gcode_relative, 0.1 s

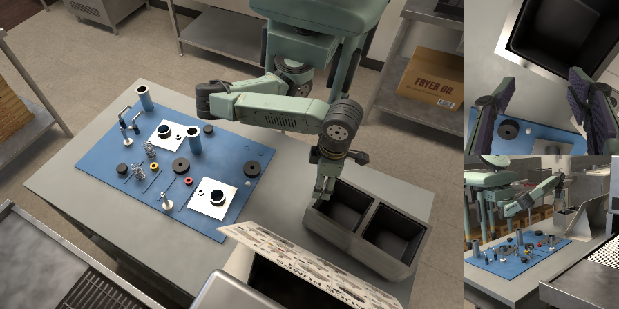R 559 234 1047, -1 0 -100, 94 33 -1, 66. Base. Camera 1031 275 1774, -49 -33 -81, -50 86 -5

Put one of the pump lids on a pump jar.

G91 G1 X1.6 Y-16.3 Z-1.6 A0.3 B0.1 C4.3 S66.2
